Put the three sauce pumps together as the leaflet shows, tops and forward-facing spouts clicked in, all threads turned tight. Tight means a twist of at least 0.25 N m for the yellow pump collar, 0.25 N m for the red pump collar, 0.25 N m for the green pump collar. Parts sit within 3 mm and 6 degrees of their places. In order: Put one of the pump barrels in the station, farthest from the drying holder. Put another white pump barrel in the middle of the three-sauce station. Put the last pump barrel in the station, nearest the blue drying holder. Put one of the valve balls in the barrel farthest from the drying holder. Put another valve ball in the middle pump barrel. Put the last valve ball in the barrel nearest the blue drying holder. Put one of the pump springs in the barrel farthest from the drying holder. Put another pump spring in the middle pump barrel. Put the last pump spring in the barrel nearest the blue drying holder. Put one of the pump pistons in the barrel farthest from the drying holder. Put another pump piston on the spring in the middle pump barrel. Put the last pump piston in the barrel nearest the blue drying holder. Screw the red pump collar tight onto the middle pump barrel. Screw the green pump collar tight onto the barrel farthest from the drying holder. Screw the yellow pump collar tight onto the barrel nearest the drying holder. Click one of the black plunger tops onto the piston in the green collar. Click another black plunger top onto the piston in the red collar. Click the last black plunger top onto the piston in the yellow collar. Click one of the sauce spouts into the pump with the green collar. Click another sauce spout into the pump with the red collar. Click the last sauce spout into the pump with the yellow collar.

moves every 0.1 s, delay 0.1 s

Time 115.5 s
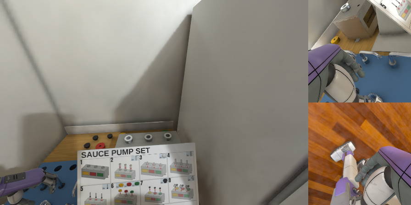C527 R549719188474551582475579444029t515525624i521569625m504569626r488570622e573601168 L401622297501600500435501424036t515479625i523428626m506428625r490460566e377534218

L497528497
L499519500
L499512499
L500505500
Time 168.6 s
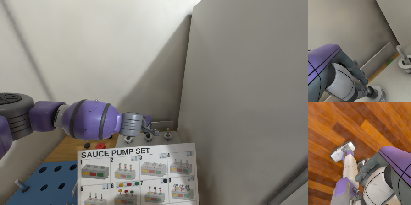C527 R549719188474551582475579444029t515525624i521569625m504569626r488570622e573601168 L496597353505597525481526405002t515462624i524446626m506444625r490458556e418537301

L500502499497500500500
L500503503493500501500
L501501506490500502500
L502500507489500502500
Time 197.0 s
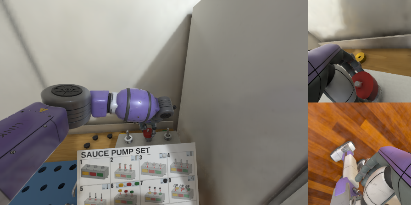C527 R549718188474551582475579444029t515525624i521569625m504569626r488570622e573600167 L497601356500600500575500434049t515486624i524422625m507422625r490457555e449535310

L500505500
L500505500
L500504500
L500505500
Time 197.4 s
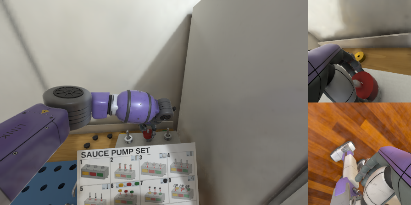C527 R549718188474551582475579444029t515525624i521569625m504569626r488570622e573600167 L497603357500600500575500434049t515486624i524422625m507422625r490457555e449536310

L500505500
L500505500
L500505500
L500505500
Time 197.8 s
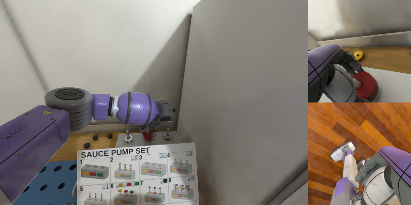C527 R549718188474551582475579444029t515525624i521569625m504569626r488570622e573600167 L497605357500600500575500434049t515486624i524422625m507422625r490457555e449537310

L500505500
L500505500
L500504500
hold
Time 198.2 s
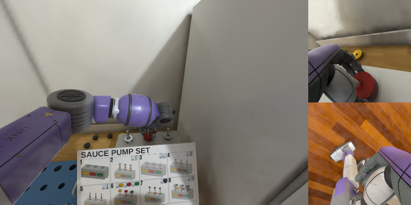C527 R549718188474551582475579444029t515525624i521569625m504569626r488570622e573600167 L497607357500600500575500434049t515486624i525422625m507422625r490457555e450539310

L499502500
hold
L500500500
L499500500
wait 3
Lt502481497i498508499
hold
L499500500500513500500
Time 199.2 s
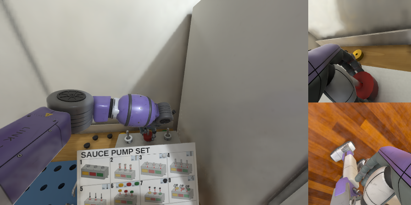C527 R548718188474551582475579444029t515525624i521569625m504569626r488570622e573600167 L497607357500600500575500434049t515486624i524422625m507422625r490457555e450539310

L498501501500535500500
L498501501500551500500e455491492
L499501501500557500500
L499501500500557500500t499481497m500507499e455494486
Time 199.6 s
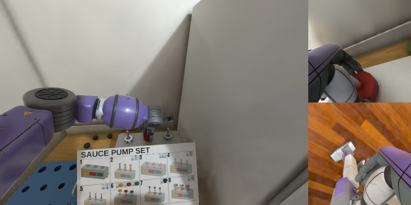C527 R548718188474550582475579444029t515525624i521569625m504569626r488570622e573600167 L497607357500600500532500405049t517487624i523422625m506423625r490457555e439537309

L500501500500557499500
L500501500500544499500
L499501500500522499500
Lt498482497m500508498
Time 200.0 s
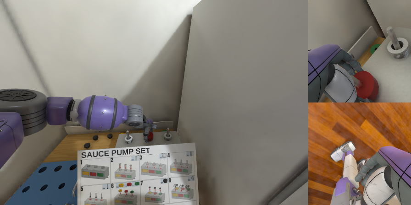C527 R549719188474550582475579444029t515525624i521569625m504569626r488570622e573601168 L497608357500600500466500406049t517486624i524421625m506422626r490457555e424536304

hold
Lt497482497
L500500501t499492499i500504499m500504499
L501500502t501500500i500499500m500500501
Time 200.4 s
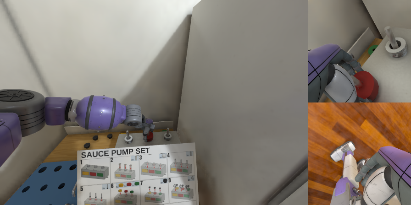C527 R549719188474551582475579444029t515525624i521569625m504569626r488570622e573601168 L497608357500600500464500407049t517486624i524421625m506422625r490457555e422536303

L502500505t500501500m500499500
L503500509t500501500i500498500m500498500
L500500515t499500500i500497500m500497500
L493500521t500498500i500496500m500496500e504498502
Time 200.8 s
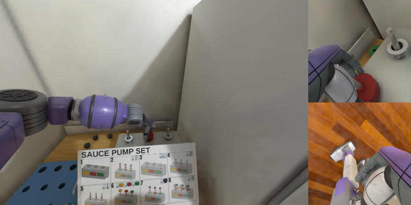C527 R549719188474550582475579444029t515525624i521569625m504569626r488570622e573601168 L498608359500600500464500407059t518495624i524420625m506421626r490457555e424536304

L491500525t498499500i500491500m500491500r500502504
L495500527t498495500i500493500r500503506
L505500525t501494501r500502508
L513500521t503494501r500501506
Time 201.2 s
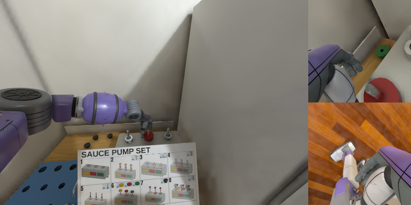C527 R549718188474551582475579444029t515525624i521569625m504569626r488570622e574600167 L494608368500600499464499407073t511499624i524411625m506412626r490460560e426536305

L520500514t505494501r500500504
L524500506t507495501r500500502
L525500497t510497501
L524501489t513501501r500500501e512498503
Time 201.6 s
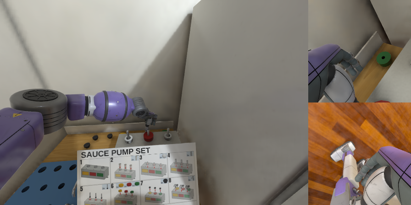C527 R549718188474551582475579444029t515525624i521569625m504569626r488570622e574600167 L501608373500600500464500407063t508489624i524411625m506411626r490460565e433537307

L517501481t512507500e505495501
L509502476t509512500
L498502476t503515499
L489502480t498516499
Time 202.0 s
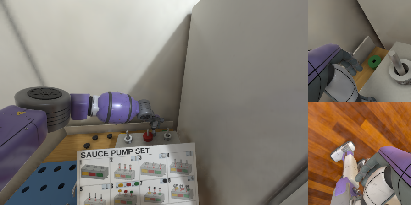C527 R548719188474550582475579444029t515525624i521569625m504569626r488570622e573601168 L507608366500600500464500407061t524487625i524411625m506411626r490460566e435536308

L482502486t495513499
L477501493t493510499
L477501502t492504500
L479500510t491499500e490497496
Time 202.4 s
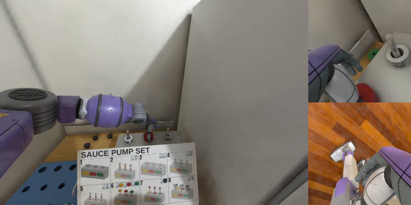C527 R548719188474550582475579444029t515525624i521569625m504569626r488570622e573601168 L500608361500600500465500406078t525504623i524411625m506411626r490460566e428536306

L486500517t489495501
L492500523t488492501
L502500524t493490501
L512500521t498489501
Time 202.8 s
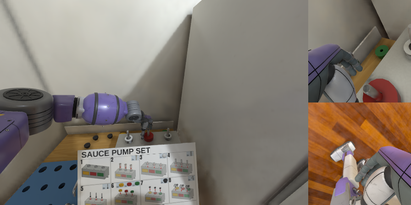C527 R549719188474551582475579444029t515525624i521569625m504569626r488570622e573600168 L495609368500600500464500407078t510504623i524411625m506411626r490460566e426536305

L518500514t502490501
L523500507t506491501
L524500498t508494501
L523501489t511498501
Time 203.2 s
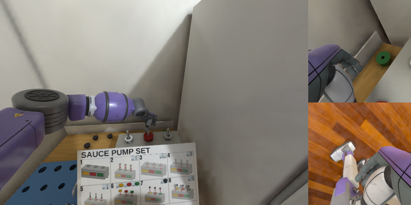C527 R549719188474551582475579444029t515525624i521569625m504569626r488570622e573600167 L501609373500600500464500407064t505490624i524411625m506411626r490460566e434537307

L516501481t512504501e504495501
L509502476t511510500
L498503476t507515500
L489503478t502518500
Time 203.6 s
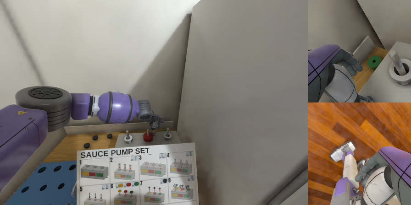C527 R548719188474551582475579444029t515525624i521569625m504569626r488570622e573600167 L507608366500600500464500407057t521483624i524411625m506411626r490460566e436536308

L481502485t496517499
L476502492t493514499
L476501502t492508499
L479500511t491501500
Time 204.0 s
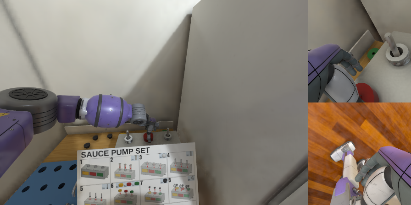C527 R549719188474550582475579444029t515525624i521569625m504569626r488570622e573600167 L500609361500600500465500406078t524504623i524411625m506411626r490460566e428536306

L485500518t490497500e498498499
L493500522t490493501
L503500523t493490501
L511500520t498490501
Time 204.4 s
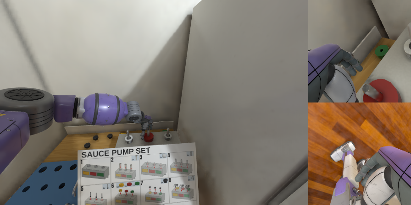C527 R549719188474551582475579444029t515525624i521569625m504569626r488570622e573601168 L495610368500600500464500407079t511505623i524411625m506411626r490460566e427536305

L518500514t502490501
L523500507t506491501
L525500498t509494501
L524501489t512498501
